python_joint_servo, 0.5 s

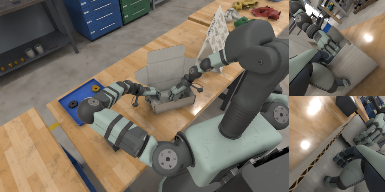R joints 123 25 38 111 8 -16 -85, 441 -39 15, 1 0 -100, 11 99 0, 39, tips 12 15 104, 18 66 105, 3 67 105, -11 68 102. L joints 118 43 45 103 12 -37 -104, 461 97 47, 0 -22 -98, 5 97 -22, 38, tips 13 -16 104, 18 -66 105, 3 -67 105, -11 -64 102. Torso joints 618. Base. Camera -117 311 814, 62 -17 -76, -34 -94 -7
right.servo_j([2.154, 0.434, 0.662, 1.930, 0.138, -0.283, -1.478])
right.gripper.move(0.039)
right.move_thumb(0.012, 0.015, 0.104)
right.move_index(0.018, 0.066, 0.105)
right.move_middle(0.003, 0.067, 0.105)
right.move_ring(-0.011, 0.068, 0.102)
left.servo_j([2.056, 0.746, 0.791, 1.797, 0.203, -0.642, -1.824])
left.gripper.move(0.038)
left.move_thumb(0.013, -0.016, 0.104)
left.move_index(0.018, -0.066, 0.105)
left.move_middle(0.003, -0.067, 0.105)
left.move_ring(-0.011, -0.064, 0.102)
torso.move(0.618)
base.move(0.000, 0.000, 0.000)

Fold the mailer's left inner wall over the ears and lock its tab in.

right.servo_j([2.129, 0.436, 0.651, 1.924, 0.132, -0.272, -1.493])
right.gripper.move(0.042)
right.move_thumb(0.012, 0.013, 0.104)
right.move_index(0.018, 0.067, 0.105)
left.servo_j([2.116, 0.655, 0.756, 1.794, 0.294, -0.607, -1.801])
left.gripper.move(0.012)
left.move_thumb(0.014, -0.028, 0.102)
left.move_index(0.018, -0.055, 0.103)
left.move_middle(0.003, -0.059, 0.104)
left.move_ring(-0.011, -0.062, 0.102)
torso.move(0.617)
